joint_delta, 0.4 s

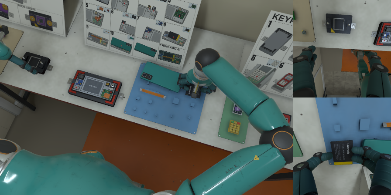R joints 121 74 -96 102 103 -77 -38, 520 -240 882, 0 -1 -100, 1 100 -1, 42, tips 0 -30 130, 12 29 131, -12 29 131. L joints 56 119 -20 118 -62 87 -58, 380 393 990, 1 -1 -100, 0 -100 1, 126, tips 0 75 145, 12 -74 147, -12 -74 147. Torso joints 393. Base. Camera 134 -175 1794, 31 10 -94, 29 -96 -1

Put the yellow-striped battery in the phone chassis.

R499497500495503497498512t500494505i500507505m500507505 B500500500
